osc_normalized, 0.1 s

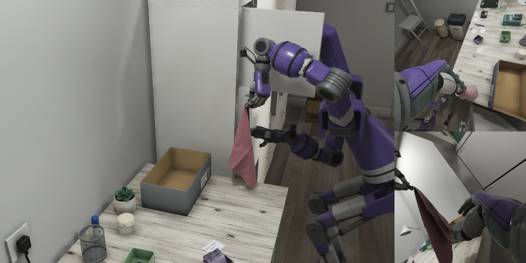R 439 227 156, 17 98 -9, 90 -12 43, 50, tips 15 15 125, 21 79 125, 4 80 125, -13 80 122. L 448 364 377, 46 -14 -87, 58 -69 42, 0, tips 13 -51 123, 23 -51 126, 4 -48 126, -13 -46 122. Camera 165 1802 947, 29 -86 -43, -95 -32 -1

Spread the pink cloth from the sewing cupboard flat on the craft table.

[0.000, 0.000, 0.000, 0.019, 0.006, 0.000, -0.04, 0.000, 0.000, 0.000, 0.000, 0.000, 0.000, 0.000, 0.000, 0.000, 0.000, 0.000, 0.000, 0.000, 0.000, 0.000, 0.000, 0.000, 0.000, 1.00, 0.000, 0.000, 0.000, 0.000, 0.000, 0.000, 0.000, 0.000, 0.000, 0.000, 0.000, 0.000]
